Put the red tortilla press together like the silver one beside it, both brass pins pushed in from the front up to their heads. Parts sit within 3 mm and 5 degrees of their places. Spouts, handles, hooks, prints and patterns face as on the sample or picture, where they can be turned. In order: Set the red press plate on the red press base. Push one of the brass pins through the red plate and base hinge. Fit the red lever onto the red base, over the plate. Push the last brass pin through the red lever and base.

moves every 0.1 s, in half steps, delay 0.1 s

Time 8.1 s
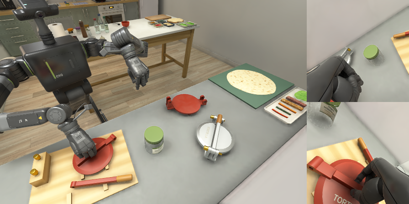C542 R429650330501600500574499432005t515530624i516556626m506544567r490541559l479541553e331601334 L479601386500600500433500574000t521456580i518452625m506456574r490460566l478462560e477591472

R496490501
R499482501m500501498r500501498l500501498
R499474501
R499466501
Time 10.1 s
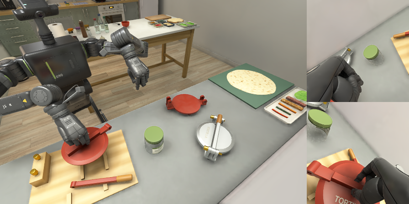C542 R429625330500600500574500432004t514532624i516557626m506545563r490543555l478542551e332589334 L479601386500600500433500574000t521456580i518452625m506456574r490460566l478462560e477591472

R497460503
R499472501
hold
R497486500
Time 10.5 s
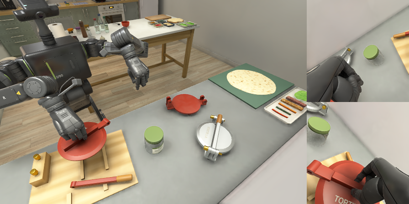C542 R429617330500600500574500432004t514532624i516557626m506545563r490543555l478542551e333585334 L479601386500600500433500574000t521456580i518452625m506456574r490460566l478462560e477591472

R497488503
hold
hold
hold
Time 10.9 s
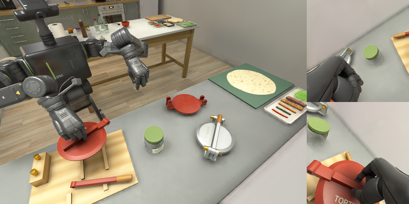C542 R429617330500600500574500432004t514532624i516557626m506545563r490543555l478542551e333585335 L479601386500600500433500574000t521456580i518452625m506456574r490460566l478462560e477591472

R497490503
Rt509541478i511454469
hold
hold
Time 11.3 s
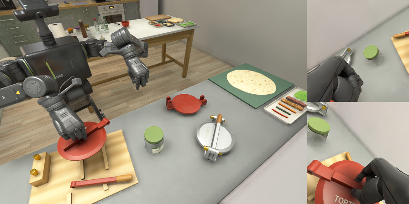C542 R429617330500600500574500432004t514532624i516557626m506545563r490543555l478542551e333585334 L479601386500600500433500574000t521456580i518452625m506456574r490460566l478462560e477591472

B500502500
B501507499
B503514497
B505521495
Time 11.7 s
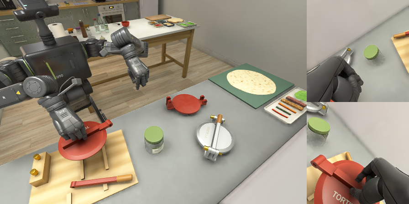C542 R429617330501600500574500432004t518532624i516557626m506545563r490543555l478542551e334585335 L480601386500600500433500574000t521456580i518452625m506456574r490460566l478462560e478591472

B507528493
B508535492
Rt504541478 B509541491
B511546490
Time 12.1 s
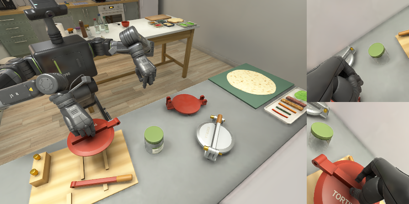C542 R439617335500600500572500431004t518532624i516557626m506545563r490543555l478542551e346585344 L491601390500600500435500576000t521456580i518452625m506456574r490460566l478462560e493591477

B512551489
B513555488
B513558487
B514561487
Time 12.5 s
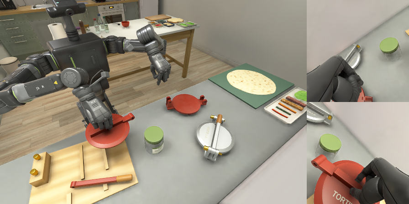C542 R453617343500600500570500428004t518532624i516557626m506545563r490543555l478542551e358585352 L507601395500600500437500578000t521456580i518452625m506456574r490460566l478462560e509591482

B515563486
Rt503541478i511454468 B515564486
B515564486
B514562486
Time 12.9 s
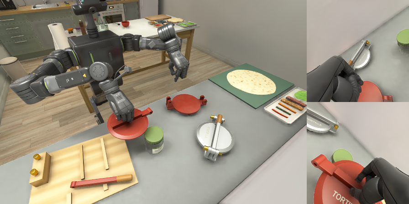C542 R476617353500600500566500425004t517532624i516557626m506545563r490543555l478542551e384585369 L532601403500600500441500581000t521456580i518452625m506456574r490460566l478462560e542591490

B514560486
B514559487
B513555488
B512551489
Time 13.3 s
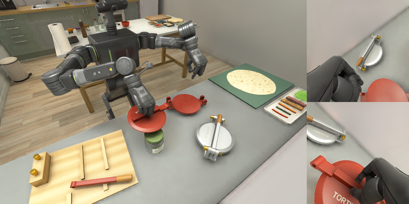C542 R494617360500600500564500423004t516532624i516558626m506545563r490543555l478542551e399585378 L552601408500600500444500583000t521456580i518452625m506456574r490460566l478462560e561591494

B510546490
B509541491
B508535492
B507529493
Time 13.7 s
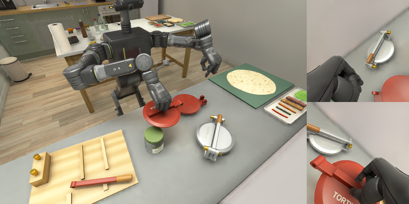C542 R511617367500600500561500421004t516532624i516558626m506545563r490543555l478542551e418585388 L571601413500600500447500585000t521456580i518452625m506456574r490460566l478462560e584591498

R494490501 B505522495
B503515497
Rt503541479 B502508499
hold
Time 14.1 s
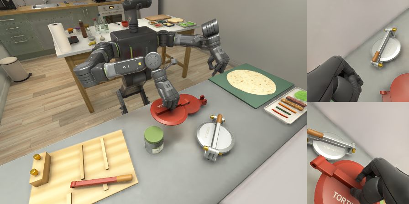C542 R518617369500600500560500420004t516532624i516558626m506545563r490543555l478542551e424585391 L578601414499600500448500585000t521456580i518452625m506456574r490460566l478462560e591591499

hold
hold
hold
hold
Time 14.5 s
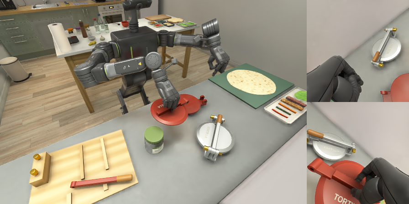C542 R517617368500600500560500420004t514532624i516558626m506545563r490543555l478542551e424585391 L577601414500600500448500586000t521456580i518452625m506456574r490460566l478462560e591591499

R508490516500504500500 L505504506499504502500
R518490530500508500500 L506510509498508506500
R536490553502516501500t510539480i511453467 L512522514498514513500
R550490574502522501500 L523532519497520518500
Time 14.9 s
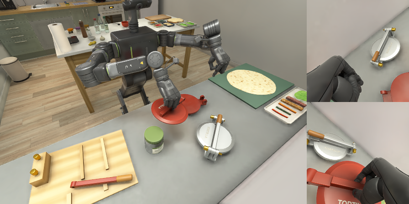C542 R520617372500600500556500417003t509533623i516558626m506545563r490543555l478542551e430584391 L579603415497600500452499588000t521456580i518452625m506456574r490460566l478462560e593594502

R561490586502526501500t514539480 L529538521496524522500
R565490591502528501500e594484527 L528540523495526524500
R563490590502528501500e600482536 L526542522495526524500
R560492588502528501500e601484544 L525542520495526524500
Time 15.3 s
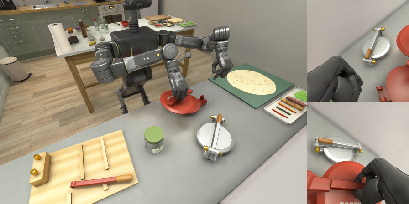C542 R532618388500600502541502409003t509533623i516557626m506545563r490543555l478542551e444582395 L584611418482598499467495594000t521456580i518452625m506456574r490460566l478462560e595600510

R555498584502528501500e593490548 L526542519495526524500
R551502576502526501500t513540479i511454468e583482553 L524540518495526521500
R542518565502522501500e571478552 L523542519495526521500
R531534550502516501500e552492540 L523542519496526522500
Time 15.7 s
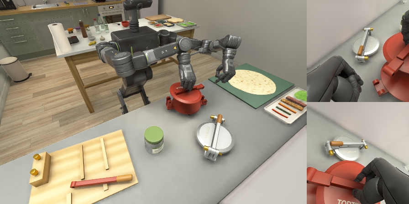C542 R547620408499600503520503402004t512532624i516557626m506545563r490543555l478542551e468578407 L590622423464593502490494599000t521456580i518452625m506456574r490460566l478462560e595609516

R518548530501512498500e538512525 L524540518496526522500
R508554516501506498500e525526513 L521542515496526522500
R501546506e512526507 L519536514496522519500e495510486
R496536502500500500500e508522503 L515532513495518516500e494514478
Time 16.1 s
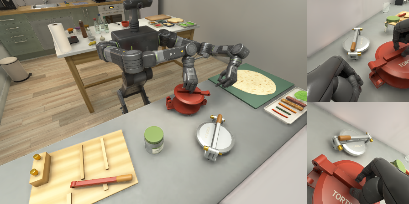C542 R551633414499600503513503401004t520532624i516557626m506545563r490543555l478542551e473583410 L595631426449586507509497600000t521456580i518452625m506456574r490460566l478462560e594612514

R496518502t501540479e508514503 L510514510497512510500
R495506504e502506501 L504510508498508506500
Re502500501 L499502504499504502500
R497490500
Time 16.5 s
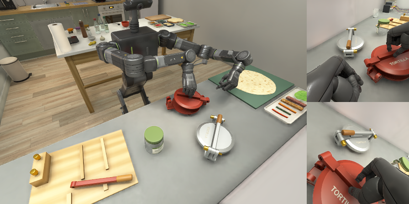C542 R551639414499600503513503401004t521532624i516558626m506545563r490543555l478542551e473585410 L598635428443582510517500598000t521456580i518452625m506456574r490460566l478462560e593614512

R497490500t499540479
L496496502
hold
Rt499539479i511453467
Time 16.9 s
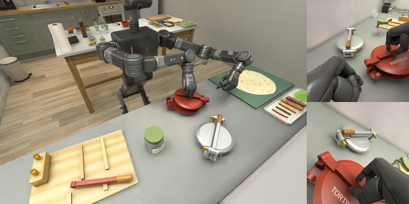C542 R551639414499600503513503401004t520532624i516558626m506545563r490543555l478542551e473585410 L598635428443582510518500598000t521456580i518452625m506456574r490460566l478462560e593614511

R494488501
R493488500 L493494502
hold
L495494504
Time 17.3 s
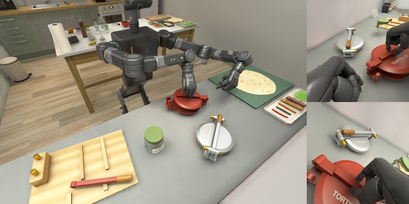C542 R551638414499600503513503401004t517533624i516558626m506545563r490543555l478542551e473585410 L598635428444582510518500598000t521456580i518452625m506456574r490460566l478462560e593614512

hold
hold
R496488502501498498500
R493488502500494497500
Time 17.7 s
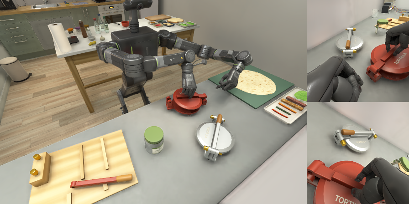C542 R551638414499600503513503401004t513533624i516559626m506545563r490543555l478542551e473585410 L598635429443582510518500598000t521456580i518452625m506456574r490460566l478462560e593614512

R490492503498492499500
R490496503498492499500
R493500502498498499500t508538481i511451466
R494500501500504500500
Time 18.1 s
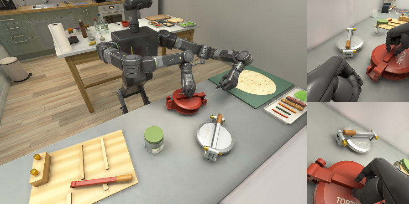C542 R550639414500600503518503402003t512533624i516559626m506545563r490543555l478542551e471585409 L597635429443582510518500598000t521456580i518452625m506456574r490460566l478462560e593614512

R497498500500506500500
R497496500498508499500
R496498502494504498500
R495502504491500499500t509538480
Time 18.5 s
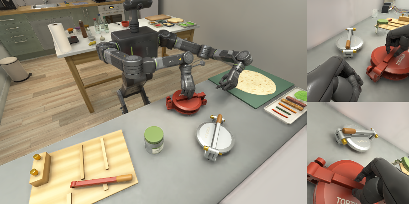C542 R550641414500600502514502401004t512533624i516559626m506545563r490543555l478542551e472587409 L598635429443582510518500598000t521456580i518452625m506456574r490460566l478462560e593614512

R496506505491498499500
R496506505493498500500
R496508505496498499500e508522503
R498506503496500499500e502528501
